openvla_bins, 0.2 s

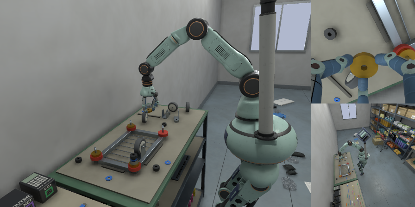R -42 34 1276, 3 94 35, -100 5 -4, 40, tips 0 -27 147, 25 15 147, -24 14 146. Base. Camera 607, -4 -94 -34

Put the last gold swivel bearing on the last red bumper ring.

147 132 97 128 128 128 45 128 128 128 128 128 128 128 128 128 128 128 128
